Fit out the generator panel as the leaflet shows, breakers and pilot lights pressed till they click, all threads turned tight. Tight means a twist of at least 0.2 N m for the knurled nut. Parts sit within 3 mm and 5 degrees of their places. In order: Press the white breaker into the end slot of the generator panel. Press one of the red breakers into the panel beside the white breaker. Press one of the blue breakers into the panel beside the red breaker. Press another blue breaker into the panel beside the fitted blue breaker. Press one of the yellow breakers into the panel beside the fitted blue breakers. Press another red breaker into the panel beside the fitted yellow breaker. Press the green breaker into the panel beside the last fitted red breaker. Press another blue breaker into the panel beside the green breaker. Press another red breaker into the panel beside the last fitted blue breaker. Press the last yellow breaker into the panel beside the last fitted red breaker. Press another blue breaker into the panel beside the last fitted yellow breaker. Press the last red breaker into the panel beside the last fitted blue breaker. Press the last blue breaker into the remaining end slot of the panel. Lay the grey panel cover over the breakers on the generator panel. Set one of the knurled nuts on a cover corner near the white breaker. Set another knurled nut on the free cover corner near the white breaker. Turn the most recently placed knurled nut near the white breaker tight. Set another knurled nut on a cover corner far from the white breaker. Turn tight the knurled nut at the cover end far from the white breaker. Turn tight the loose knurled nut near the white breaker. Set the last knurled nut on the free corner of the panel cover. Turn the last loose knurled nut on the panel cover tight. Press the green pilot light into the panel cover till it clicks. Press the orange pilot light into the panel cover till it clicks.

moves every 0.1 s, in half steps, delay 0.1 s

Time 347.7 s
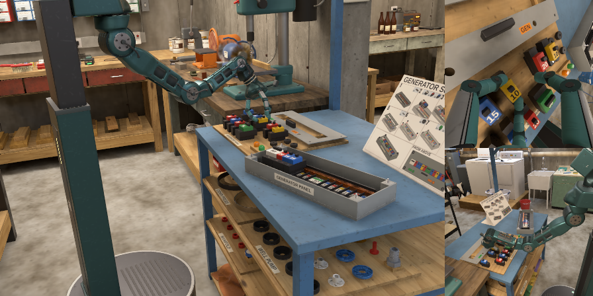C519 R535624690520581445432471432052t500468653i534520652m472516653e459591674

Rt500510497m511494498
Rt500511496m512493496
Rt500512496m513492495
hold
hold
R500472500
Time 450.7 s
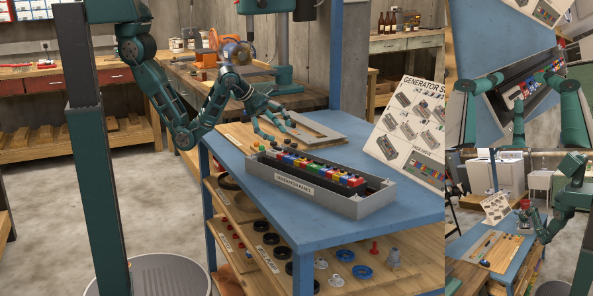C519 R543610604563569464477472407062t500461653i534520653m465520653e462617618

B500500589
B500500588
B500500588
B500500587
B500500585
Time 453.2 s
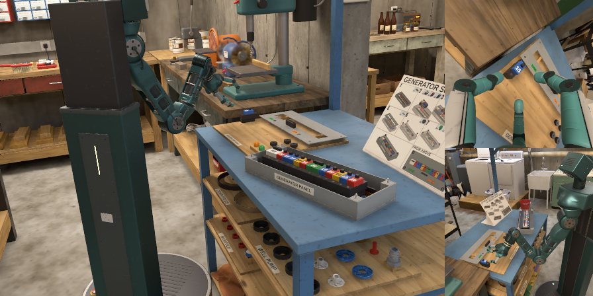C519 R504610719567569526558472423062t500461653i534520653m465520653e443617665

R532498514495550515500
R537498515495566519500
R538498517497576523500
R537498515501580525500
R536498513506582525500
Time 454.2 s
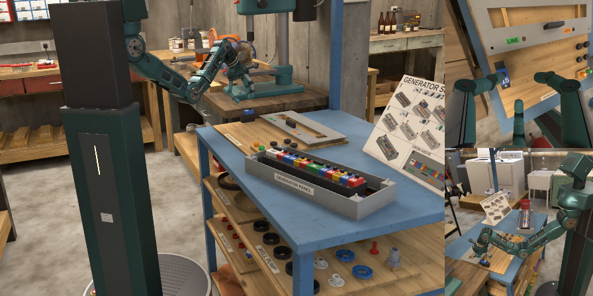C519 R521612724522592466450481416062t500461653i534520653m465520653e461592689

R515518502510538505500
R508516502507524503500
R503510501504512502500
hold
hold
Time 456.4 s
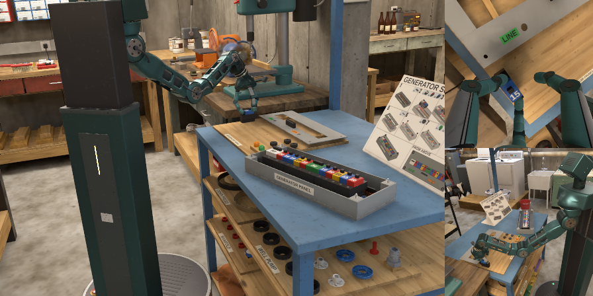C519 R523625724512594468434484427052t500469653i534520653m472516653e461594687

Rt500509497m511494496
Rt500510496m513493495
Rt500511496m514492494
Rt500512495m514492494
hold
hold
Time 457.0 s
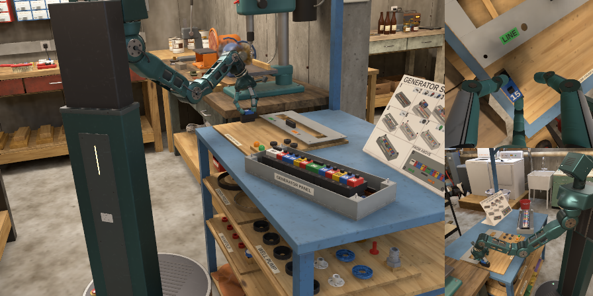C519 R523626724512594468434483427050t500470652i534520653m473516653e461594687

R500474500
R500446500
R500408500504500495500
R499390491506502491500
R499400452508508490500
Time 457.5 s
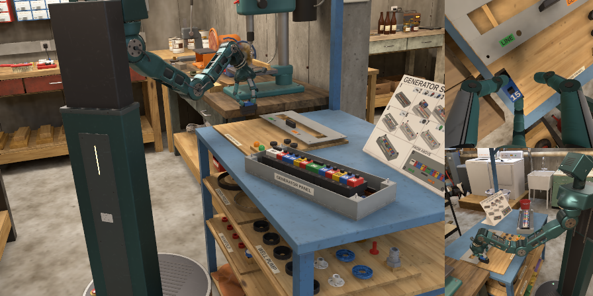C519 R523609724515594470433488427050t500471652i534520653m472516653e463589690

R500432407506516491500
R501466378505522490500
R502488368505526490500
R501500363505530490500
R500502362505534490500
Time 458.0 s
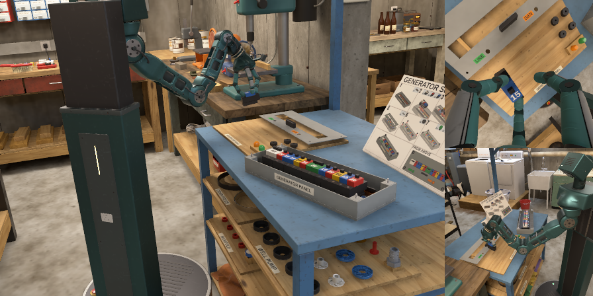C519 R523600694519595474420499441050t500471652i534520653m472516653e465598677

R500502362503536489500
R502502361503536489500
R503500362503538489500
R501500363502538492500
R501500363501538495500
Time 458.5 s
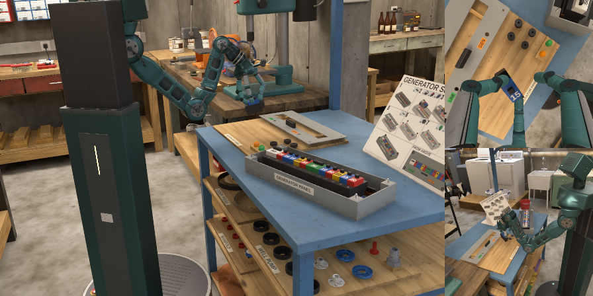C519 R523600659519594471405510470050t500471652i534520653m472516653e466605659

R502500365499538498500
R502500365497538499500
R502500365498536501500
R502500365499532505500
R502500365499530510500
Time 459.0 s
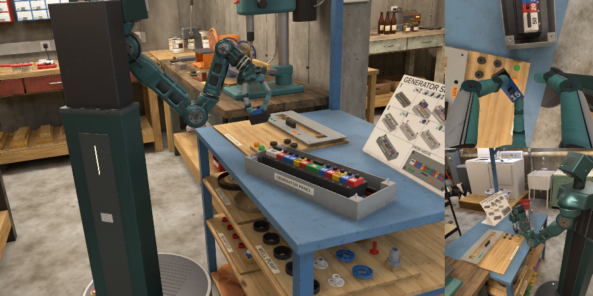C519 R524600623508594467400509502050t500471652i534520653m472516653e469605642

R505504369501526518500
R506510375505522523500
R506524405508516528500
R502536442510510529500
R503540477507504519500
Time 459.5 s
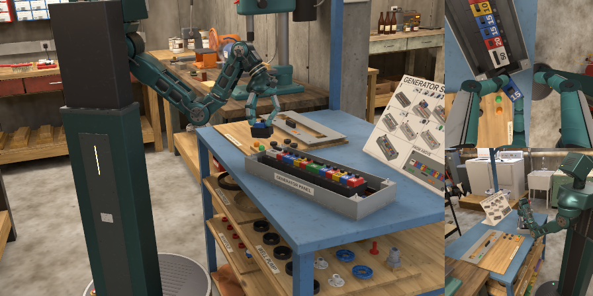C519 R524605596482594473403486519050t500471652i534520653m472516653e475598625

R500534496
R499522503
hold
R500500500500500500500
hold
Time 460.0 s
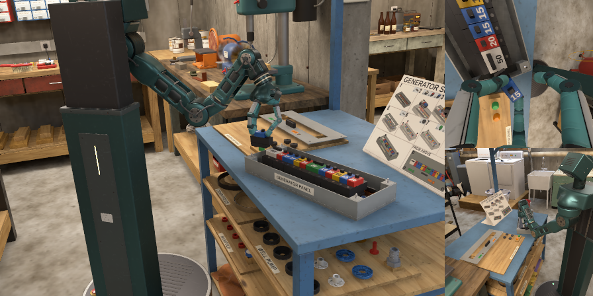C519 R524610595478594473403483519050t500471652i534520653m472516653e474599625

hold
B500500501
B500500507
B500500518
B500500532
B500500545
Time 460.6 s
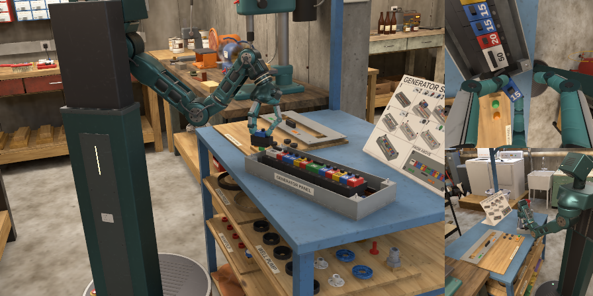C519 R525610599479594473403483516050t500471652i534520653m472516653e473599628

R499498503 B500500556
B500500565
R499498503 B500500571
B500500576
B500500579
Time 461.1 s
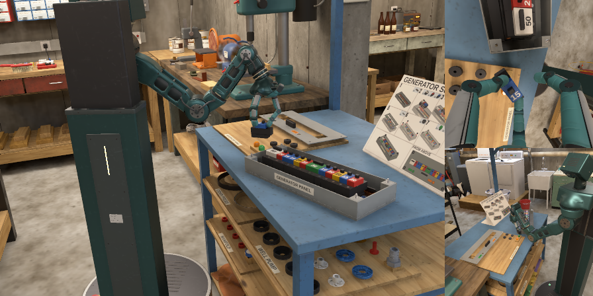C519 R527610626486594469402483495050t500471652i534520653m472516653e470599644

B500500579
B500500577
R500500500 B500500572
B500500566
B500500557
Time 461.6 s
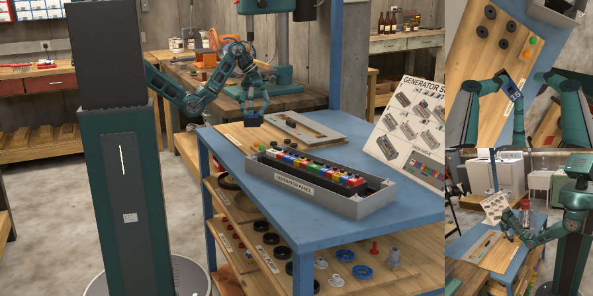C519 R521610659495594466407483468050t500471652i534520653m472516653e461599661

B500500547
B500500534
R500500498 B500500521
R500500496 B499500508
B493500501
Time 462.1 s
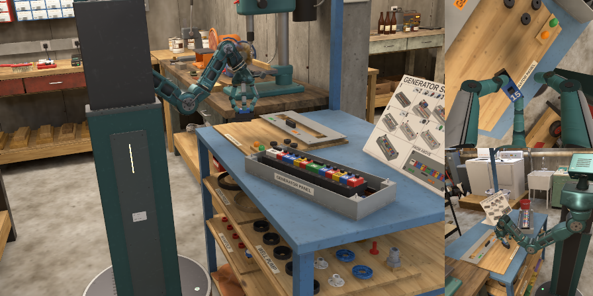C519 R515610674499594466412483456050t500471652i534520653m472516653e457599666

B481500499
B468500500
B456500500
B447500500
B440500500
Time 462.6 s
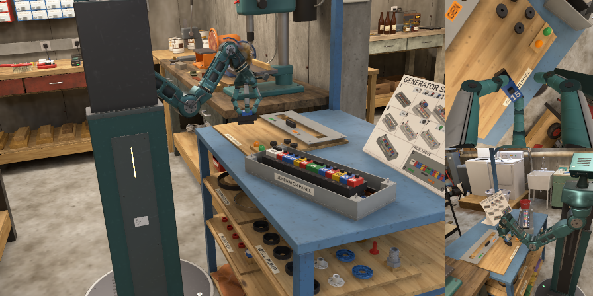C519 R519610660499594465412483456050t500471652i534520653m472516653e462599649

R500498498 B435500500
B433500501
B434500501
B438500501
B444500500
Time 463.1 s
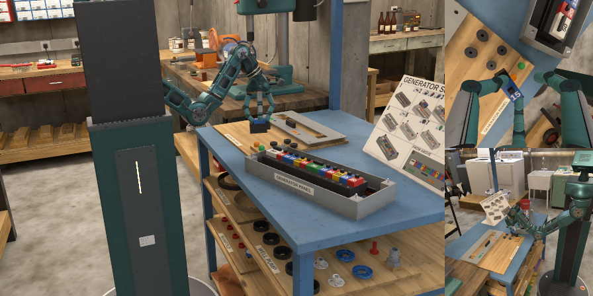C519 R530610627499594466412483456050t500471652i534520653m472516653e472599617

B453500500
B463500500
B475500500
B488500500
B497500497
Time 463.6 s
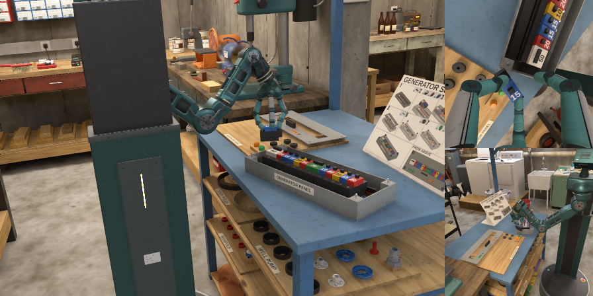C519 R536610608499594466412483456050t500471652i534520653m472516653e478599601

B501500490
B501500480
B500500470
B500500461
R502500496 B500500453
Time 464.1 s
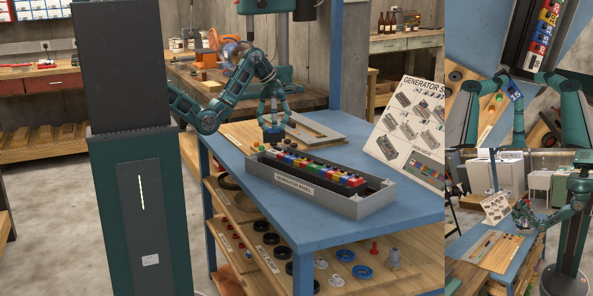C519 R539610602497594466409483461050t500471652i534520653m472516653e481599597

B500500446
R500498500 B500500440
B500500434
B500500428
R500500498500502500500 B500500423
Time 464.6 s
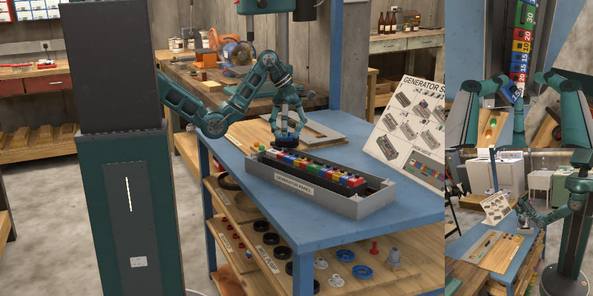C519 R546610577490594467403483481050t500471652i534520653m472516653e489599584

R498500498 B500500419
B500500417
B500500415
B500500414
B500500414
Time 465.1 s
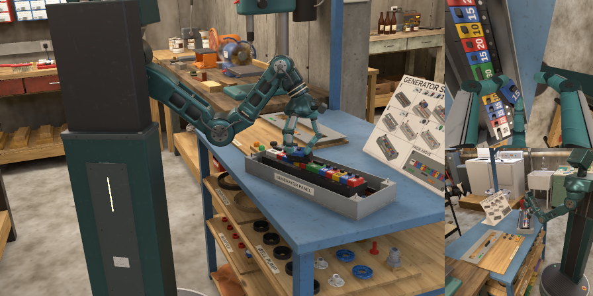C519 R547610540481594472402483511050t500471652i534520653m472516653e494599564

B500500416
B500500418
B500500421
B500500426
B500500431
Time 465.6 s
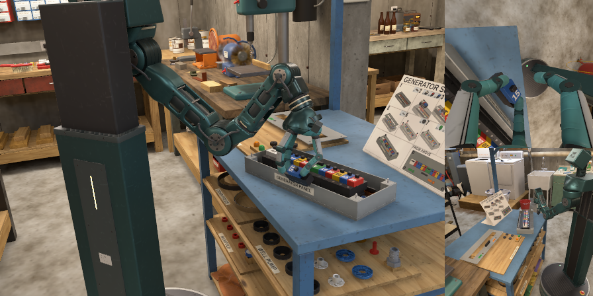C519 R537610506473594479410483540050t500471652i534520653m472516653e494599544

B500500437
B500500444
B500500451
B500500459
R502500501 B500500468
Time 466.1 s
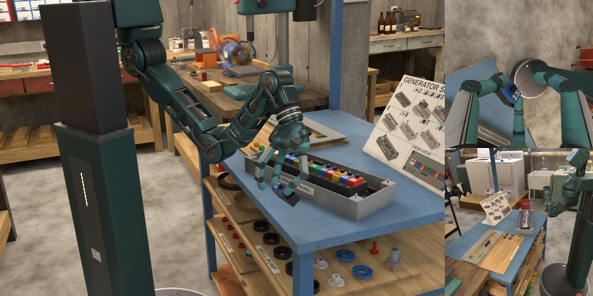C519 R524610484469594485420483558050t500471652i534520653m472516653e490599531

R501500503500498500500 B500500476
R501498503 B500500485
R501498503
hold
hold
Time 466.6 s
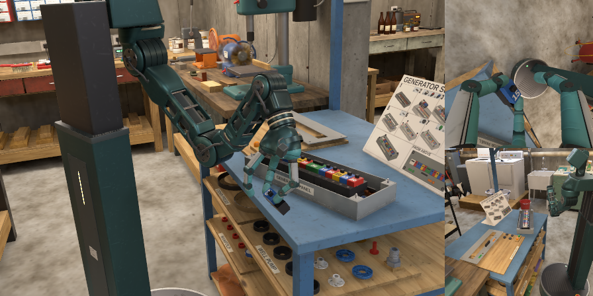C519 R519610478469594486423483562050t500471652i534520653m472516653e489599528

hold
hold
hold
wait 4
R500478500498500499500
R503454502497498498500
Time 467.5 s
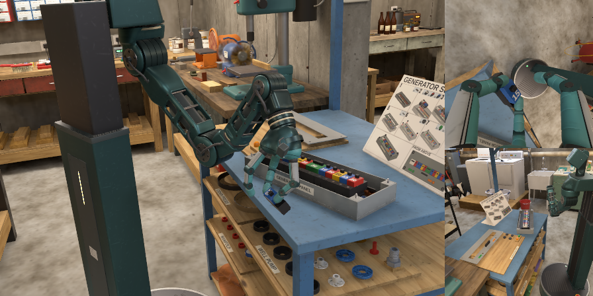C519 R520609479469594486423483562050t500471652i534520653m472516653e489599528

R524436515488486488500
R548436529482470484500
R581456545486448489500
R603480554493430500500
R613496557498420508500
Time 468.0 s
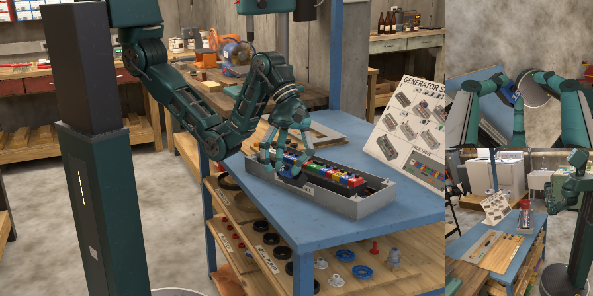C519 R535597486484593468406495533050t500471652i534520653m472516653e496595532

R609500555499416509500
R603500554500412507500
R597500552499412506500
R598500551500412504500
R602502551501412505500
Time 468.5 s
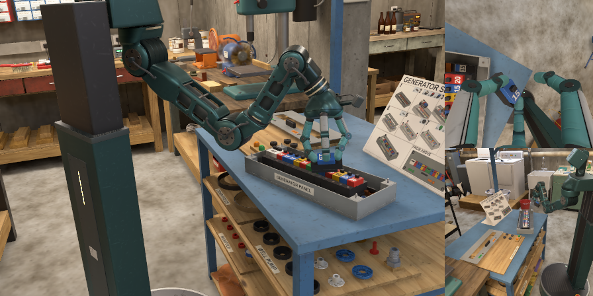C519 R563597500505592462410487458050t500471652i534520653m472516653e504589536

R609502552501414505500
R612508554501418505500
R599534549501434505500
R578560538504452505500
R543580522504472505500
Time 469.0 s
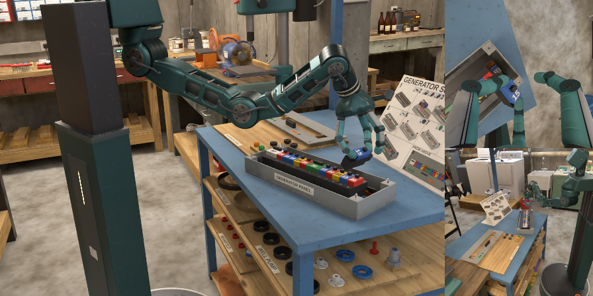C519 R589603513521593471454483413050t500471652i534520653m472516653e514574538

R515582507
R498568499
R495550501t500500501m503498500
R491538506t500499502m505497499
R489534510t500501502m506497499
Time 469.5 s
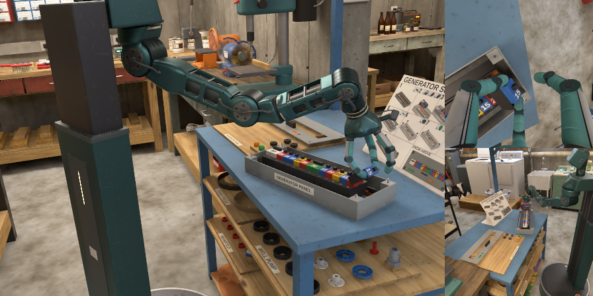C519 R592614512523593472458484411050t500469653i534520653m474515653e514575538

Rt500503501m506496499
Rt500506500
Rt500509497
R490524508
R492516505
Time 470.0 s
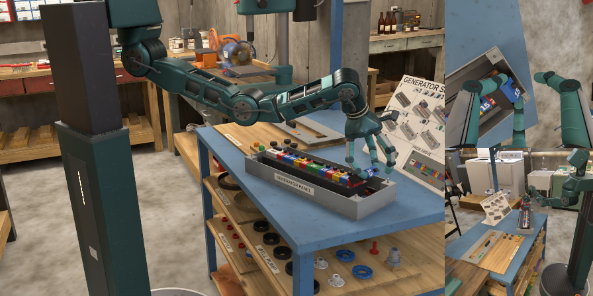C519 R593614512523593472459484410050t500469654i534520653m474515653e514574538

R496510500
R499502495
R501496491t500503498m502499498
R504492486t500505497m504498497
R508492484t500506497m505497496
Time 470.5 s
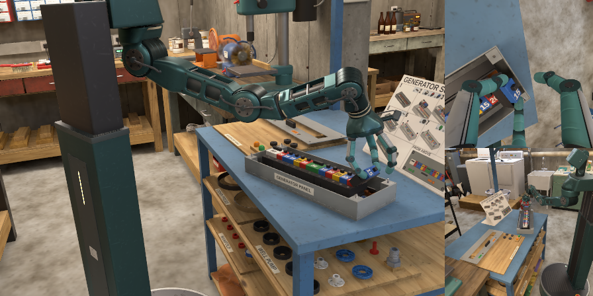C519 R593613511521594473459484410052t500469653i534520653m472516653e515571537

R507496485t500507497m508495495
R506502490t500508498m511494496
R504504493t500508498m514492496
hold
hold
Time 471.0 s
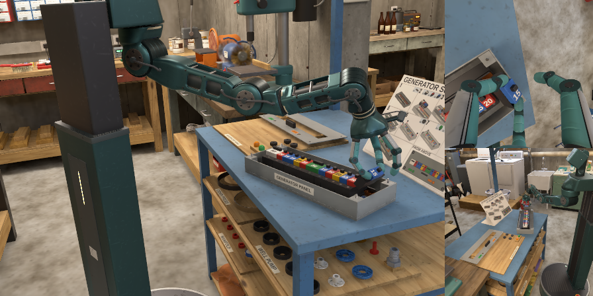C519 R595614508521594473458484411051t500469652i534520653m473516652e516566535

hold
Rt500502500m502499501
R501500503t500503500m503498501
R501506505500498500500t500505500m505497500
R500512507500496500500t500507499m509495498
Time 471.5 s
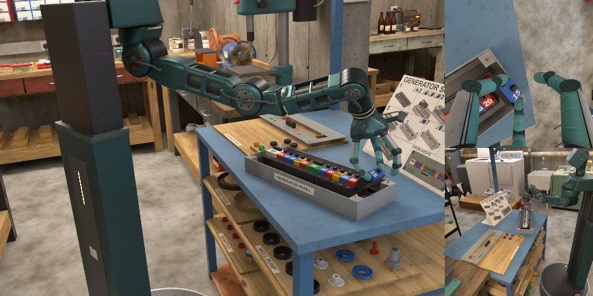C519 R595614508521594473459484410052t500469653i534520653m472516654e516567535

R498518508t500508498m511494496
R496522507t500509496m513493494
R495522509
R495518509
R492510509t500502499m502499499
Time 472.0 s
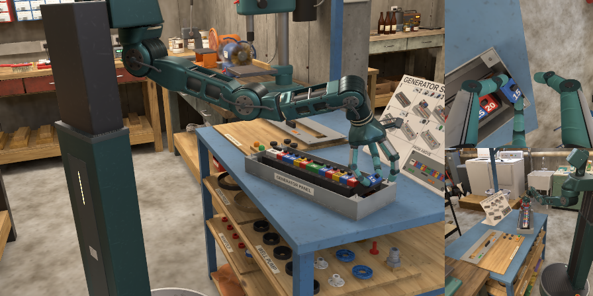C519 R594619510522594473460484410051t500469653i534520653m473516653e515571537

R492500509t500503499m504498499
R491492511t500505499m506497499
R490486513t500507499m508495498
R490486513t500508498m510494497
R490488513t500509498m512493496
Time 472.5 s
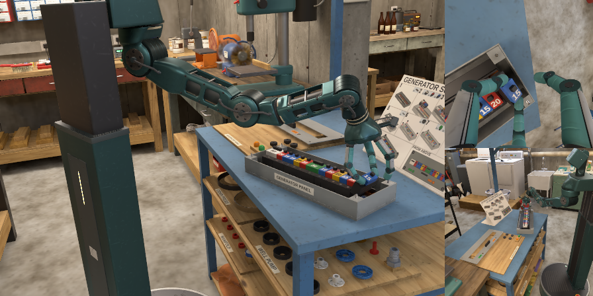C519 R592618513522594473460484410051t500470653i534520653m472516653e513576538

R490488513
R490492513
R492494509
R495494509501500503500
R496496507
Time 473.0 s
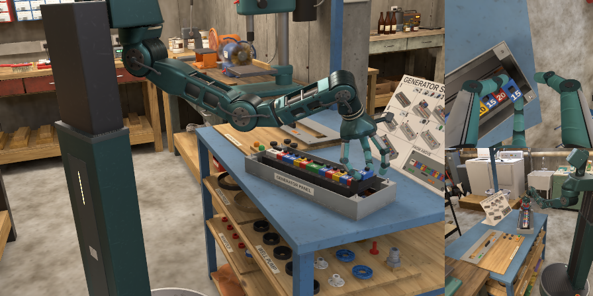C519 R590616516521594473460483410051t500470653i534520653m473516653e512579540

hold
hold
R498504503497498498500
R497508505494498499500
R497514505
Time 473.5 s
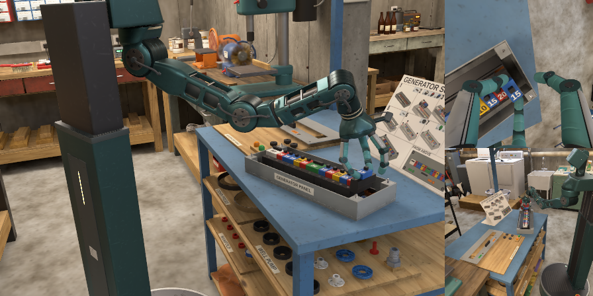C519 R589617516522593471461482410051t500470653i534520653m473516653e512580541

R499514502498500499500
R499516502t500502498m504498498
R499516502m505497498
R499514502t500504497m507496497
R497512501t500505497m510494496
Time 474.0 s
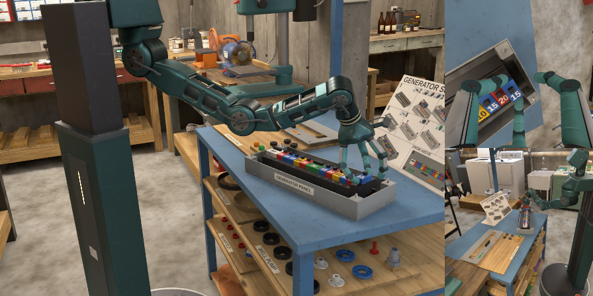C519 R590621516523593471461481410051t500469652i534520653m472516653e511582541

R499510502t500507498m511493496
R499510502t500509498m513493495
R499508502
hold
hold
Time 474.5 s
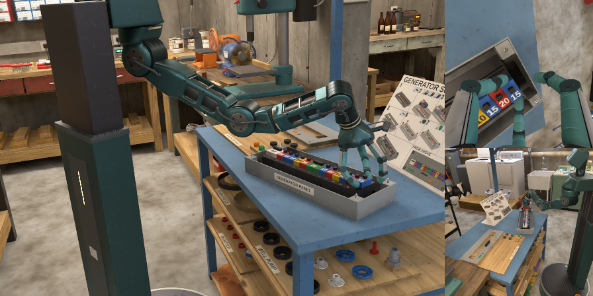C519 R590623516523593471460481410051t500469652i534520653m473516652e511583542

hold
R499506502
R499514502
R499520502
R499526502t500502500m502499500
R499532502t500503501m503498501
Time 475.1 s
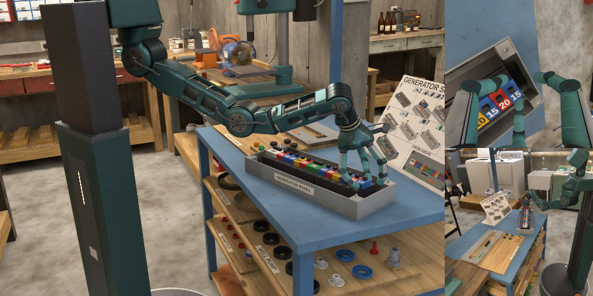C519 R590624516524593470460481410051t500469652i534520653m473515652e510584542

R499534502t500504501m504497502
R498526503t500505501m506496502
R499516502500500504500t500506500m507496501
R499506502t500507498m509495499
R499500502
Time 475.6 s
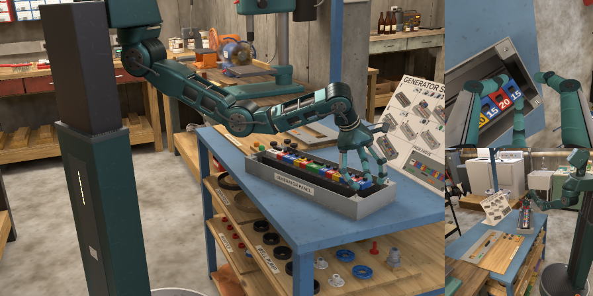C519 R590623516523593470461481410050t500470654i534520653m473516654e510583542

R499498502
Rt500502497m503498496
Rt500503496m501499497
Rt500505495m501499497
Rt500504497m503499498
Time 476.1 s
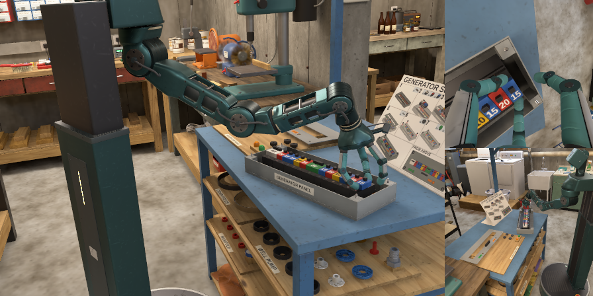C519 R590624516522593470461481410052t500469651i534520653m471517652e510583542

Rt500501500m501499500
Rt500499502m500500501
Rt500498502i501501500
Rt500498501i502501500m499501500
Rt500497500i503502500m498501500
R500496500t500493500i505503500m494503500
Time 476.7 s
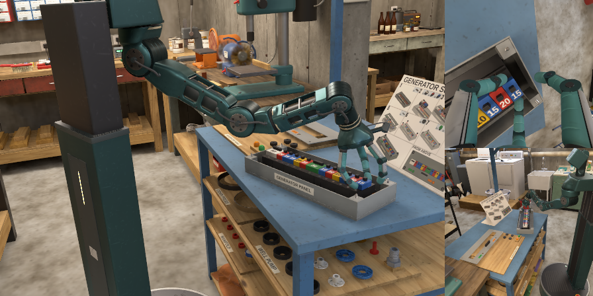C519 R589623517523593470461481410056t500466653i536521653m470517653e510583542

R500474500i503502500
R498450508i501500500m497502499
R493442550501500498500t500499500i498499500
R487452595503498499500i496498500
R483476628504496500500
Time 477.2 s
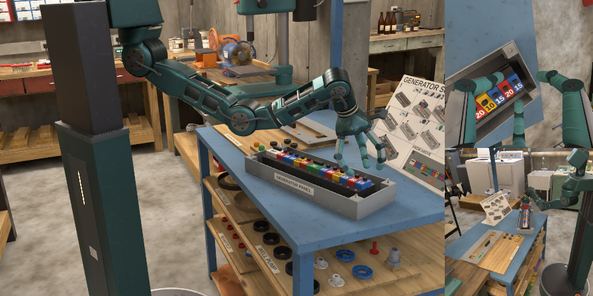C519 R588613526524593472461482410065t500460653i537521653m465520652e511585546

R481496638506496501500
R479508642509496501500
R479508642509494501500m501500500
R478506639509494501500
R478506639509494501500
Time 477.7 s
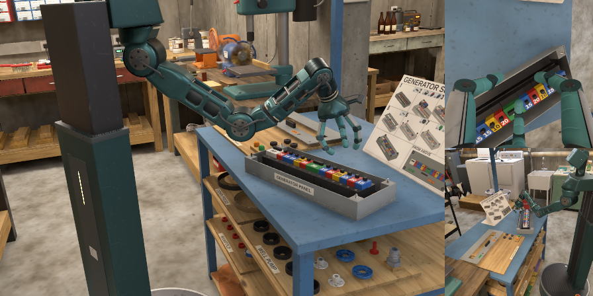C519 R583613563524595479466488407063t500460653i535520653m466520652e508594564

R480506640510494499500
R480506640510492499500
R481506638510492499500
R478506639511494502500
R478506639511494502500
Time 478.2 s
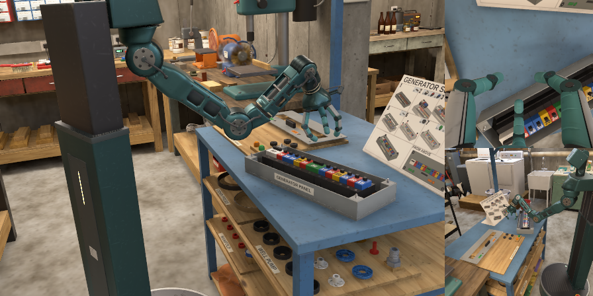C519 R577615600526596488471496404063t500460653i535520653m466520652e505597581

R480504640512492500500
R480506640510492499500
R480506640510494499500
R479506637510494499500
R478504639512494500500
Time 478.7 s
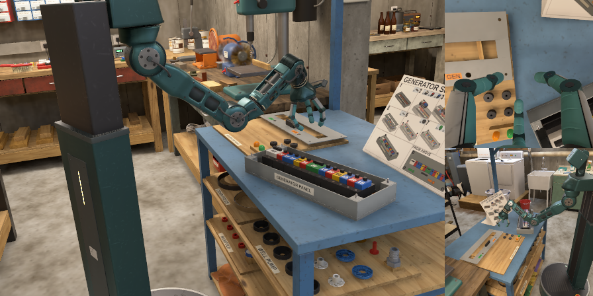C519 R572616636526597498477504403063t500460653i535520653m466520652e502595597

R480504640509494501500
R481506638509494501500
R481506638510494499500
R480506633508494498500
R483512621505496499500
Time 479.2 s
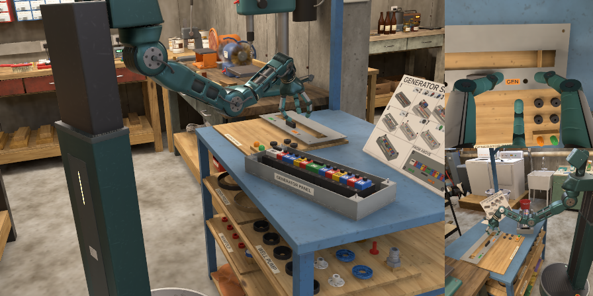C519 R567618673525597506482510402063t500460653i535520653m466520652e500585614

R484518598505498499500
R492526563504498500500
R496528533
R500520512
R501508503
